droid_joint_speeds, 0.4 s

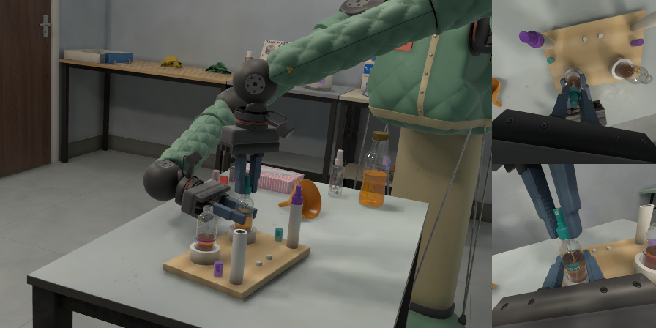R joints 56 16 -63 51 139 -73 83, 919 57 69, -24 96 -14, 97 24 -1, 35. L joints 101 17 -125 75 110 -62 127, 920 53 129, 0 0 -100, 97 -23 0, 20. Torso joints 655. Base. Camera 1727 756 449, -73 -64 -25, -67 73 9

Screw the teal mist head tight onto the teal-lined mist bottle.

[0.00, 0.00, 0.00, 0.00, 0.00, 0.00, 0.00, 0.71, 0.06, -0.05, -0.13, -0.01, 0.14, 0.07, 1.33, 0.87, -0.001, 0.000, 0.000, 0.000]
